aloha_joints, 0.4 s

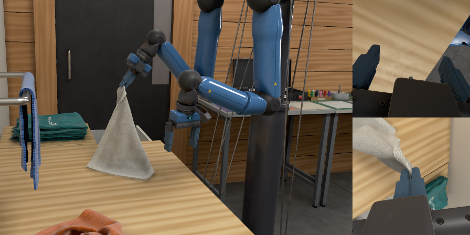R joints -18 -2 137 -12 -102 -77, 466 -137 1130, 57 -2 -82, 82 0 57, 5. L joints 6 -15 126 9 -110 -76, 341 209 981, 4 -15 -99, -96 -28 0, 94. Torso joints 816. Base. Camera 792 1425 1384, -32 -92 -23, -95 32 4
[0.102, -0.255, 2.201, 0.160, -1.916, -1.333, 1.00, -0.313, -0.043, 2.396, -0.203, -1.775, -1.350, 0.05, 0.816, 0.000, 0.000, 0.000]

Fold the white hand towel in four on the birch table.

[0.101, -0.255, 2.202, 0.160, -1.916, -1.332, 0.99, -0.209, -0.051, 2.371, -0.139, -1.746, -1.418, 0.00, 0.816, 0.000, 0.000, 0.000]
